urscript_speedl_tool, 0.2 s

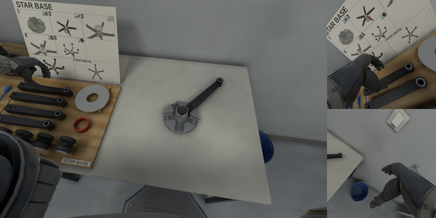R 489 258 289, 0 100 0, 16 0 99, 96, tips 15 -12 123, 21 106 124, 4 106 125, -13 107 122, -28 104 102. L -489 489 441, 1 100 0, -14 0 -99, 38, tips 15 -20 124, 24 -73 125, 6 -74 125, -10 -41 66, -22 -39 60. Base. Head 9 58. Camera 572, 0 85 53, 100 0 0

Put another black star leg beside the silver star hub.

speedl(in_tool([0.000, 0.000, 0.000, 0.00, 0.00, 0.00]), a=5) # right
rq_move(0) # right
set_thumb([0.000, 0.000, 0.000]) # right
set_index([0.000, 0.000, 0.000]) # right
set_middle([0.000, 0.000, 0.000]) # right
set_ring([0.000, 0.000, 0.000]) # right
set_little([0.000, 0.000, 0.000]) # right
speedl(in_tool([-0.101, 0.017, 0.053, -0.01, -0.02, 0.02]), a=5) # left
rq_move(152) # left
set_thumb([0.000, 0.000, 0.000]) # left
set_index([0.000, 0.000, 0.000]) # left
set_middle([0.000, 0.000, 0.000]) # left
set_ring([0.000, 0.000, 0.000]) # left
set_little([0.000, 0.000, 0.000]) # left
set_base([0.000, 0.000, 0.00])
set_head([0.00, 0.00])
